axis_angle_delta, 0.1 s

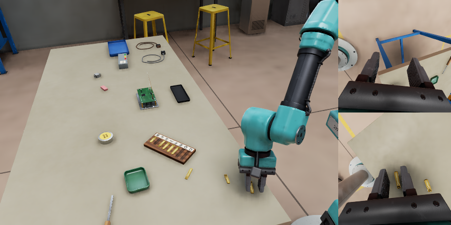R 581 163 37, 4 30 -95, 99 -15 0, 26. L 518 428 154, 32 14 -94, 95 -11 30, 59. Camera 806 685 668, 1 -82 -57, -100 2 -5

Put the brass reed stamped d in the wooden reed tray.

right position: 0.1 0.0 -1.1; rotation: -0.17 0.67 0.72 0.7; gripper: 2.2
left position: 0.0 0.0 0.0
